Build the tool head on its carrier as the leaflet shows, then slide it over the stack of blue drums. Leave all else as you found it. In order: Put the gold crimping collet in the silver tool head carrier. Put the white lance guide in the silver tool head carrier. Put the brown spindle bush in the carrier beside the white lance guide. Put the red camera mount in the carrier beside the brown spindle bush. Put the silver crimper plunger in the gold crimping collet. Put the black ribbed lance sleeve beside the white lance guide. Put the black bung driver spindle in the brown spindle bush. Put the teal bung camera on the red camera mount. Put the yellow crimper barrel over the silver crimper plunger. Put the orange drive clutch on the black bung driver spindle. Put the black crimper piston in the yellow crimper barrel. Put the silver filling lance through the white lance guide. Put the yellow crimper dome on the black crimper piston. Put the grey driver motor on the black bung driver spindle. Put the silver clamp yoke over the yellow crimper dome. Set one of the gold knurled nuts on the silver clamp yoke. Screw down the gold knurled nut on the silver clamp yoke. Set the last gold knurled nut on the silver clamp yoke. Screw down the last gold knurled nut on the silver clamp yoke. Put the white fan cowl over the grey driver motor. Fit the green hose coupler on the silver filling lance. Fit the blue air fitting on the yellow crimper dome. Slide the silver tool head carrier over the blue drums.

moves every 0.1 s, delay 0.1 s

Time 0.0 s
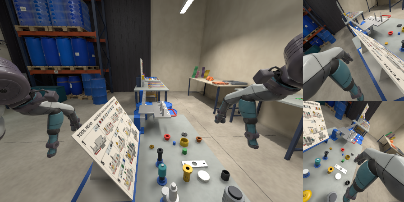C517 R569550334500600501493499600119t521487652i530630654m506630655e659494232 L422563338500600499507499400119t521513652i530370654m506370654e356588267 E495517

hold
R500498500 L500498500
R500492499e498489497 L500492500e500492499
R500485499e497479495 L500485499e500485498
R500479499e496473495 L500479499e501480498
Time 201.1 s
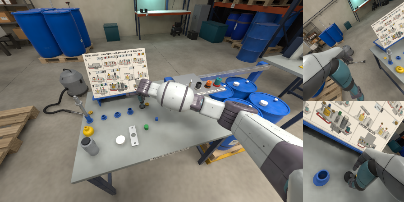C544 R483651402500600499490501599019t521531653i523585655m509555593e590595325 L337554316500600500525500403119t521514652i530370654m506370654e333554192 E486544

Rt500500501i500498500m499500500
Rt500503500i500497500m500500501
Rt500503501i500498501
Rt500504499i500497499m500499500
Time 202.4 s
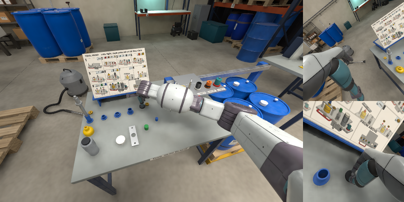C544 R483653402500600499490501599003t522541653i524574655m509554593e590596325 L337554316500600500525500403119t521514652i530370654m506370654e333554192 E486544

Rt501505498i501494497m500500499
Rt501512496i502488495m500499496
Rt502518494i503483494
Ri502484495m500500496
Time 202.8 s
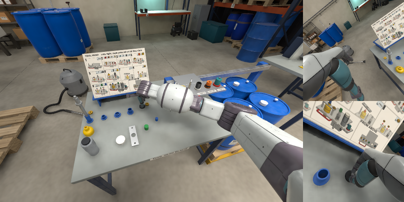C544 R483653402500600499490501599000t521542653i524571654m509554590e590596325 L337554316500600500525500403119t521514652i530370654m506370654e333554192 E486544

Rm500500496
Rm500500496
Rm500500496
hold
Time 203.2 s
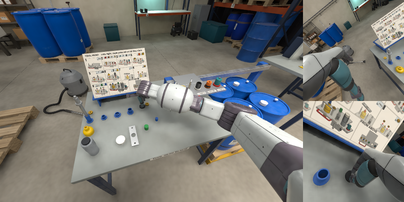C544 R483653402500600499490501599000t521543652i524571655m509554585e590596325 L337554316500600500525500403119t521514652i530370654m506370654e333554192 E486544

Rm500500496
R500494500
R500487500m500500497
R500480500m500501498
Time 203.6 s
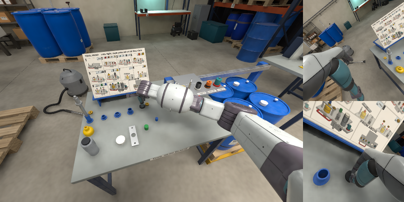C544 R483652402500600499490501599000t521543652i524571655m509554581e590596325 L337554316500600500525500403119t521514652i530370654m506370654e333554192 E486544

R500478499
R500483500
hold
hold
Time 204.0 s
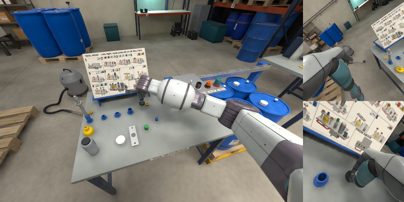C544 R483644402500600499490501599000t521543652i524571655m509555580e591594326 L337554316500600500525500403119t521514652i530370654m506370654e333554192 E486544

hold
hold
hold
R500489500e502493503
R501476500e504488505
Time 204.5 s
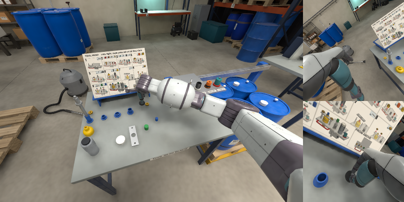C544 R483644402500600499490501599000t521543652i524571655m509555580e591593327 L337554316500600500525500403119t521514652i530370654m506370654e333554192 E486544

R503460499500498500500e507483506
R506452498500497500500e509480506
R512447498500498501500e514477505
R520450498500498501500e520477503
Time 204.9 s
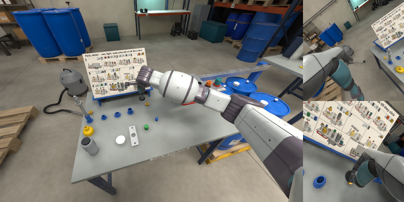C544 R484629402500600500488500599000t521543652i524571655m509555580e593587328 L337554316500600500524500403119t521514652i530370654m506370654e333554192 E486544

R530455497499498500500
R538458498499497500500
R543462498
R546464499499498500500
